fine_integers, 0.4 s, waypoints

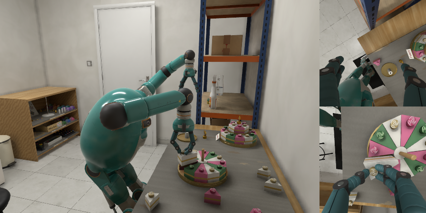R 400 -332 138, 0 -1 -100, 99 10 0, 11, tips 0 -15 146, 12 13 146, -12 13 147. L 394 316 295, 0 1 -100, 80 -60 0, 126, tips 0 75 145, 12 -74 147, -12 -74 147. Base. Camera 446 -1154 541, -17 95 -25, 98 17 -1
39974,-33164,13761,21018,23289,-65,1115,0,-1518,14564,1151,1318,14628,-1151,1296,14668,39437,31619,29464,-28020,-14021,-125,12610,0,7513,14545,1152,-7405,14655,-1151,-7405,14655,0,0,0

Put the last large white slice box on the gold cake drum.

40336,-33171,10326,20733,23540,-80,0,0,-560,14186,1151,777,14453,-1151,661,14465,39470,31614,29454,-28017,-14022,-121,12610,0,7513,14545,1151,-7405,14655,-1152,-7406,14655,-2,-13,1
